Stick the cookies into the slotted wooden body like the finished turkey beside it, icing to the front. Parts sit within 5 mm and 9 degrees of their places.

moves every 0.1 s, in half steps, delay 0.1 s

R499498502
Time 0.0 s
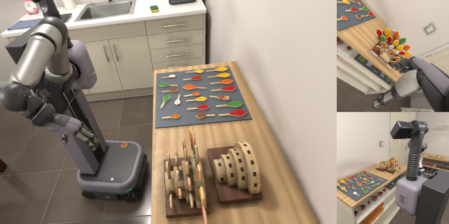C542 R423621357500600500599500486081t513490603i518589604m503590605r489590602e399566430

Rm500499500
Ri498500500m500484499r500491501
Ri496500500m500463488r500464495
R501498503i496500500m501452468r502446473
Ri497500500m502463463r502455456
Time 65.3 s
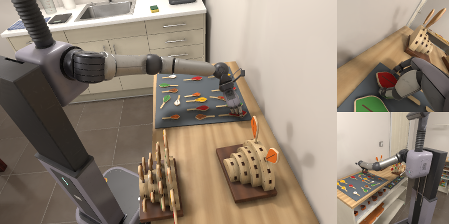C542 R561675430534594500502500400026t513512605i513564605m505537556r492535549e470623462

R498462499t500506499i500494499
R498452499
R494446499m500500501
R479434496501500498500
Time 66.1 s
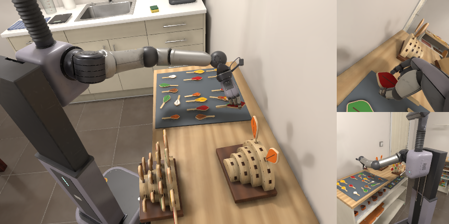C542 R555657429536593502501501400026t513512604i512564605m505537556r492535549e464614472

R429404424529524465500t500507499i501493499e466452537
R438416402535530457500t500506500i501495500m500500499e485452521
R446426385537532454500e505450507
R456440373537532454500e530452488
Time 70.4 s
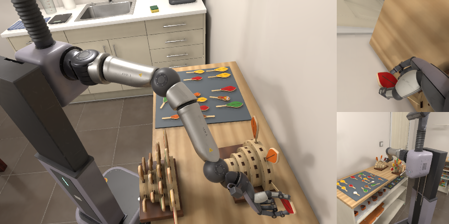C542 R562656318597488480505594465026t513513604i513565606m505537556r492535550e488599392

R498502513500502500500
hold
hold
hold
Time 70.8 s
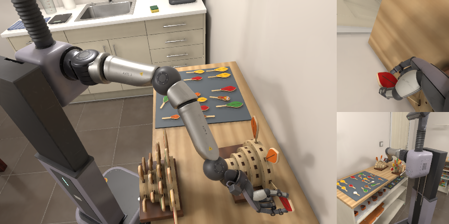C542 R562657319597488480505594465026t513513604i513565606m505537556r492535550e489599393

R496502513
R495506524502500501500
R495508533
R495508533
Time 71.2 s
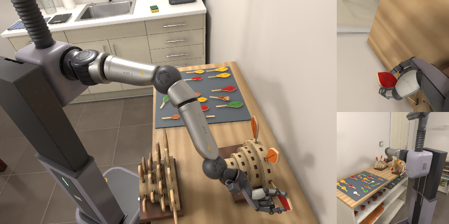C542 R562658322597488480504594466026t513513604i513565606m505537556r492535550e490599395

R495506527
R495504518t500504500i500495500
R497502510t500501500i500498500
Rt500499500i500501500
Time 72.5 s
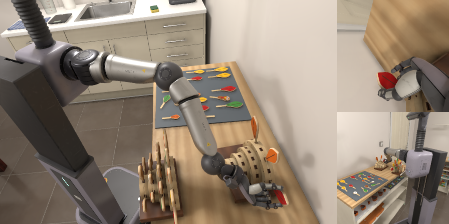C542 R561659325597488479504594466032t513509605i512570606m505537560r492534554e490599397

R479490485
R462488490r500500501
R450484502499500502500
R440474530497496505500e515480559
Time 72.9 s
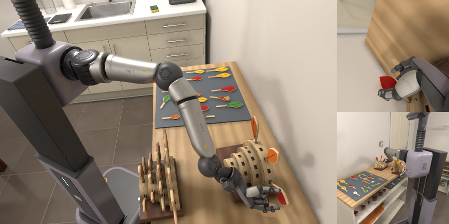C542 R557658323597489480504594466031t513509605i512570605m505537562r492534555e491598399

R437464558492494512500t500498500i500501501e520476586
R443456588484488523500
R453454606476482535500i500501500
R462456620471478544500e497466640
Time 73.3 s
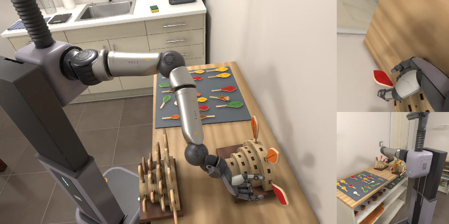C542 R548653334599498485496591459033t513508605i512571606m505537562r492534555e493594415

R468458625470476547500
R473458630470476547500
R477458631470476546500
R480460633470478546500
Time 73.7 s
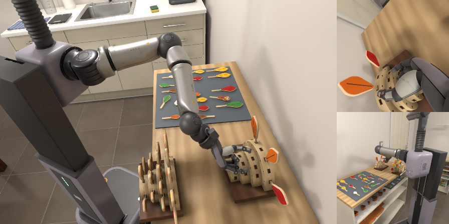C542 R543647355597523497480580444034t513508605i512571605m505537562r492534555e490588438

R485464633471478544500e440452620
R486466634473478545500e432446609
R489470633473478545500e426440593
R494470633472478546500e423444582
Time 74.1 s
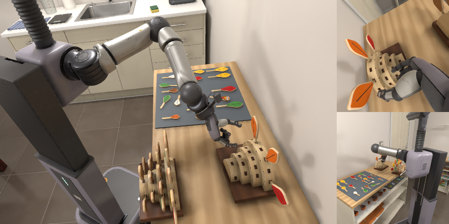C542 R541643377589546503469564430034t513508605i512571605m505537562r492534555e480581457

R500472634470476546500e422468579
R506476635468474546500
R511484633467474548500
R517494627466476550500
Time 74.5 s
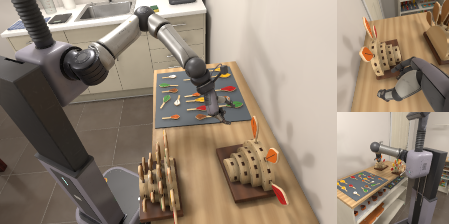C542 R541640399573568505466543416034t513508605i512571605m505537562r492534555e467579470

R523506619467476553500
R531516607467476553500
R540528594468476551500
R552548580470478546500
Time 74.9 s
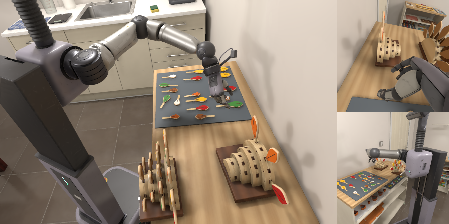C542 R546643417550587499470517406034t513508605i512571605m505537562r492534555e464591475

R562566567474480538500
R564578550482486527500
R558578531490492515500
R545566518
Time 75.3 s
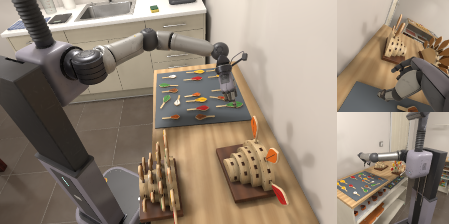C542 R555654426534594492476500403034t513508605i512571605m505537562r492534555e472602468

R533550510
R518530505502498501500
R508514502
hold
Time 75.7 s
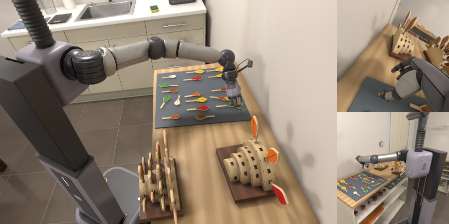C542 R560661427533594492477500403034t513508605i512571605m505537562r492534555e476606463

hold
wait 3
R497498496
hold
hold
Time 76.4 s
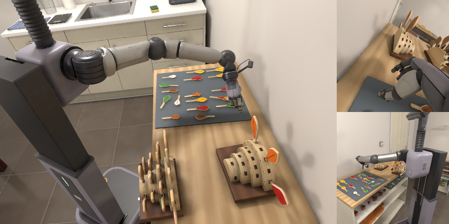C542 R560661427533594492477500403034t513508605i512571605m505537562r492534555e476606463

hold
hold
B504502503
B514508513
B528516525
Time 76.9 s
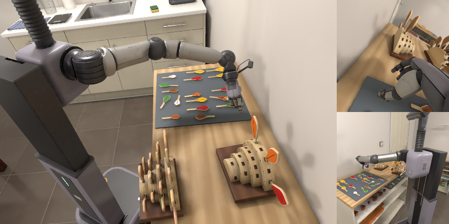C542 R560661428533594493478500403034t513508605i512571605m505537562r492534555e475606466

B539523534
B543525536
B538522532
B526515523
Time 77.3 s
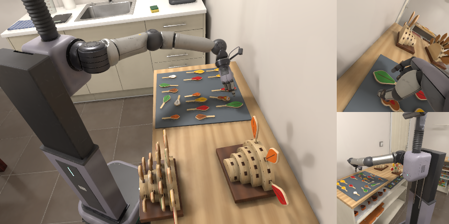C542 R557661466534594495487500401034t513508605i512571605m505537562r492534555e469606495

B512506511
B511500510
B524498518
B541499530
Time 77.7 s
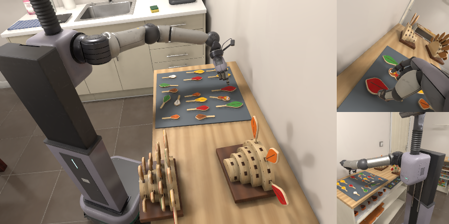C542 R556661478534594498491501400034t513508605i512571605m505537562r492534555e469606506

B550501536
B550501536
B541500529
B525500517
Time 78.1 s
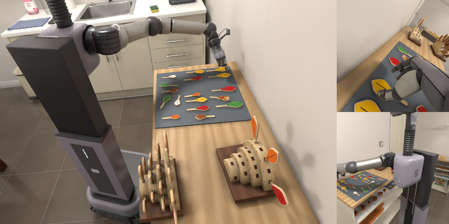C542 R559662518534594500502499400034t513508605i512571605m505537562r492534555e469606533

hold
hold
hold
hold
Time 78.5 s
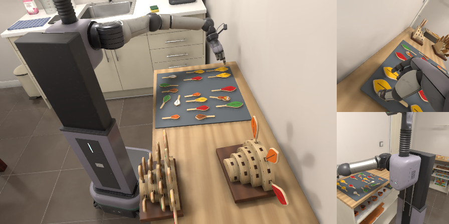C542 R559661522534594501503500400034t513508605i512571605m505537562r492534555e469606536

hold
hold
hold
hold
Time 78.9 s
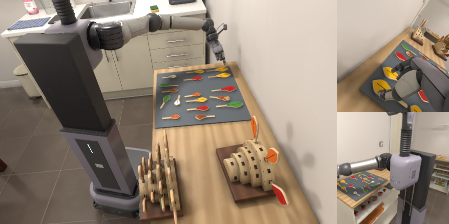C542 R559661523534594501503500400034t513508605i512571605m505537562r492534555e469606536

R496532496500502500500
R496564496
R496574496500504500500
R496560496501502498500
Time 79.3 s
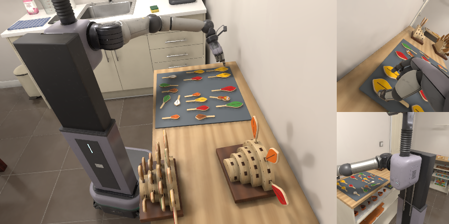C542 R559667523534594501503500400034t513508605i512571605m505537562r492534555e470610534

R496538498
R496522498
R498512499
hold
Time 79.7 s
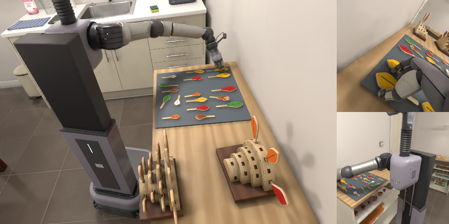C542 R559674522534594501502500400034t513508605i512571605m505537562r492534555e471614533

R498502499
hold
Rt500504500i500495500
Rt500505500
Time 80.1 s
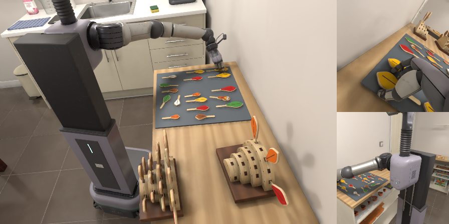C542 R559675522534594501502500400034t513508605i512571605m505537562r492534555e471614532

Ri500494500
Rt500504500i500495500
Rt500504500i500495500
Rt500501500i501498500
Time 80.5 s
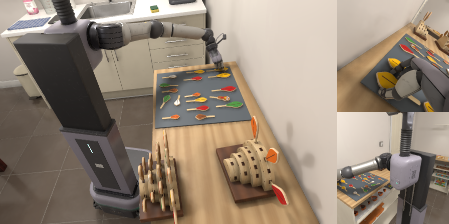C542 R559675522534594501502500400027t513511605i512565605m505537562r492534555e471614533

Rt500506499i501495499m500500499r500500499
Rt500511499i501491499m500500497r500500497
Rt501512498i501490498
Rt501512498i501488498m500500497
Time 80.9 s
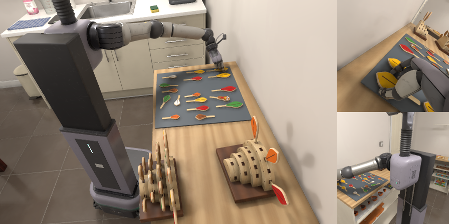C542 R559675522534594501502500400025t513513604i513564605m505537559r492534553e471614533

Rt501512498m500500497r500500498
Rr500500498
Rm500500497r500500498
hold
Rm500500498r500500498
R498494499m500500498
R498488499
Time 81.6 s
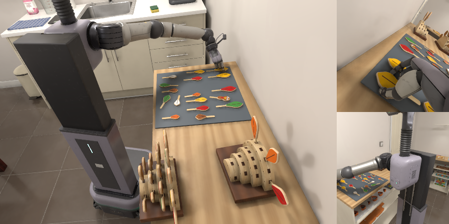C542 R559675522534594501502500400025t513513604i513564605m505537555r492534549e471614532

R498478499m500501498r500501499
R498468499
R498452499
R496430498r500501499
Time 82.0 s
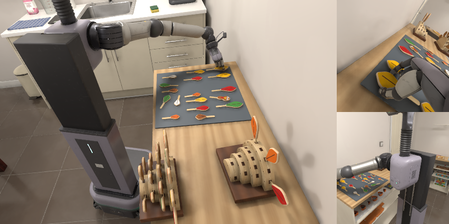C542 R559671522534594501502500400025t513513604i513564605m505538553r492535548e470611534

R498428499
R496448498
hold
R498490499
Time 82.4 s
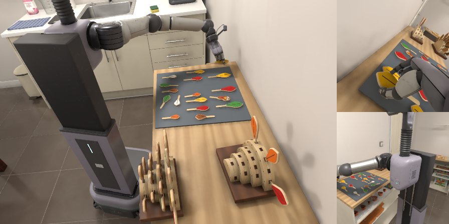C542 R559662522534594501502500400025t513513604i513564605m505538553r492535547e469607536

hold
hold
hold
B495500500
B488500500
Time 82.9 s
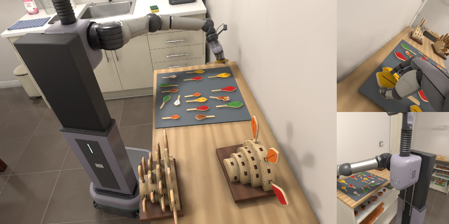C542 R559662522534594501502500400025t513513604i513564605m505538553r492535547e469607535

B479499500
B470499500
B462498500
B455498500
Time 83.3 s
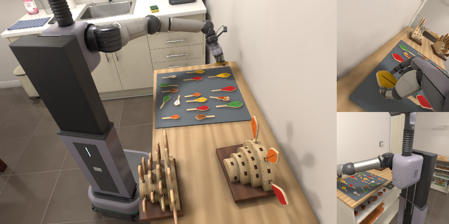C542 R557662513534594501502500400025t513513604i513564605m505538553r492535547e466607524

R496496498 B448498500
B442498500
B437497500
B433497500
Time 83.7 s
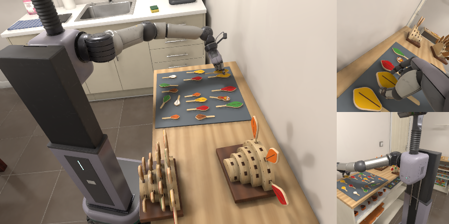C542 R552662491534594501502500400025t513513604i513564605m505538553r492535547e462606501

B430497500
B428497500
B428497500
B428497500
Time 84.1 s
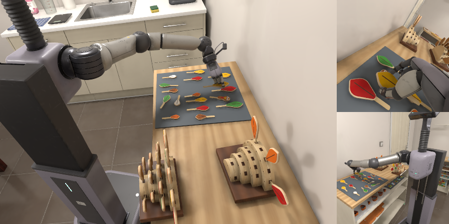C542 R547661461534594501502500400025t513513604i513564605m505538553r492535547e456607471

B429497500
B431497500
B435497500
B440498500
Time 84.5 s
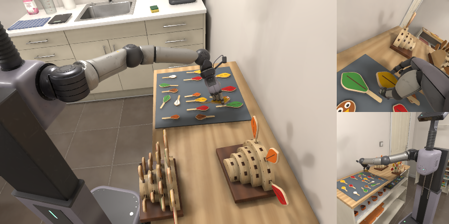C542 R541661432534594501502500400025t513513604i513564605m505538553r492535547e450607443

B445498500
B451498500
B458498500
B466499500
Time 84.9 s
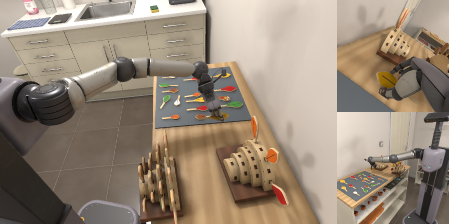C542 R536661410534594501502500400025t513513604i513564605m505538553r492535547e446607422

B474499500
B483499501
B492499500
hold
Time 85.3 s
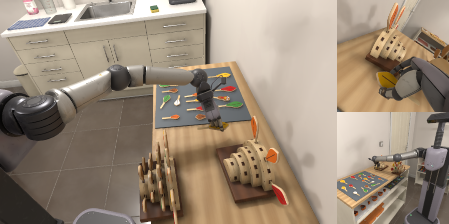C542 R534661400534594501502500400025t513513604i513564605m505538553r492535547e444607414

hold
hold
hold
hold
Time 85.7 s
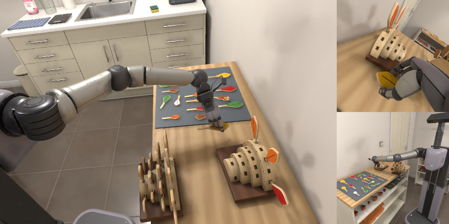C542 R535662401534594501502500400025t513513604i513564605m505538553r492535547e445607414

hold
Re507480499
Re510462498
Re515450496
